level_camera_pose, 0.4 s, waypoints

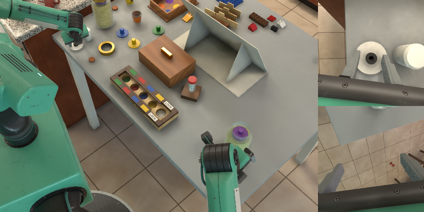R 208 987 420, 38 91 19, 69 -41 59, 110. L -411 1219 1173, -22 90 37, 87 1 50, 42. Base. Camera 2085, -2 83 56, 100 2 0
R552747355538591519569459559110 L397805543478590537587501550042 B500500500

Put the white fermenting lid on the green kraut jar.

L397805543478590537587501550002
